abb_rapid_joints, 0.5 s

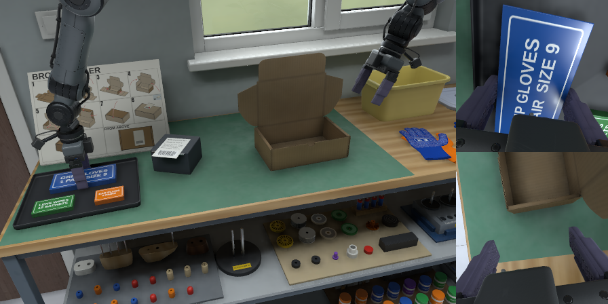R joints 61 60 -107 114 -38 -10 36, 307 -191 977, -3 43 -90, 100 8 0, 94. L joints 46 56 -120 40 -21 24 14, 308 663 821, 0 0 -100, -100 -10 0, 85. Torso joints 647. Base. Camera -637 348 1376, 87 -10 -49, -15 -99 -6
T_ROB_R: MoveAbsJ [60.7,60.5,-106.5,114.3,-38.2,-9.5,36.0], vmax, fine, tool0;
T_ROB_R: g_MoveTo 94.0;
T_ROB_L: MoveAbsJ [45.7,55.8,-120.3,40.0,-20.7,23.8,14.2], vmax, fine, tool0;
T_ROB_L: g_MoveTo 85.3;
Set_torso [646.8];
Set_base [0.0,0.0,0.0];

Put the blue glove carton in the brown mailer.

T_ROB_R: MoveAbsJ [60.6,60.3,-106.5,114.2,-38.1,-9.6,36.0], vmax, fine, tool0;
T_ROB_L: MoveAbsJ [51.6,61.9,-120.8,49.6,-24.6,19.5,11.7], vmax, fine, tool0;
T_ROB_L: g_MoveTo 72.9;
Set_base [0.1,-0.1,0.0];
